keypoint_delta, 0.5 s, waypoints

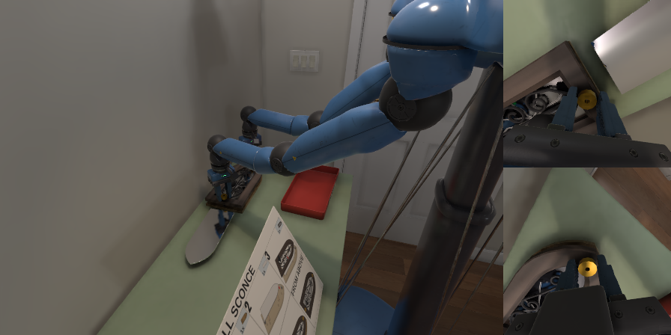R -30 704 1214, 0 100 0, 88 0 48, 32. L -137 705 940, 0 100 0, -88 0 -48, 31. Base. Camera 766, -2 53 85, 100 4 0

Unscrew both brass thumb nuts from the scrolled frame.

R500500500503501545497501455 L501500499498500549499500455 B500500500
